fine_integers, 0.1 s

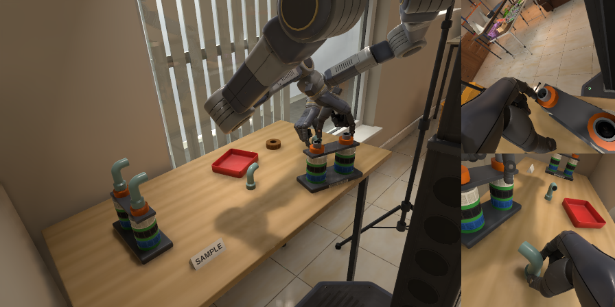R 366 -198 29, -36 6 -93, 17 99 0, 9, tips 16 30 124, 16 62 126, 7 45 63, -10 42 57, -21 41 52. L 240 -130 133, 0 0 -100, 77 64 0, 53, tips 15 0 125, 15 -93 125, 6 -44 74, -10 -40 66, -21 -39 59. Base. Camera -208 634 534, 70 -54 -46, -65 -76 -9
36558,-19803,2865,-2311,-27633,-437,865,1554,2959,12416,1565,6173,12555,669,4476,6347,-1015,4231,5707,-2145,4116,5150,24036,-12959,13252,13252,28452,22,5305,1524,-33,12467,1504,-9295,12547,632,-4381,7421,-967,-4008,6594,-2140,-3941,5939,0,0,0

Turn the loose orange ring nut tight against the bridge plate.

36560,-19770,2877,-2310,-27633,-434,0,1603,3754,12218,1715,5409,12307,665,4476,6335,-1050,4180,5683,-2103,4116,5138,21843,-12181,13219,13238,28452,-10,5147,1532,-376,12466,1502,-8898,12545,634,-4385,7355,-971,-4069,6589,-2086,-3950,5898,-5,-7,-3
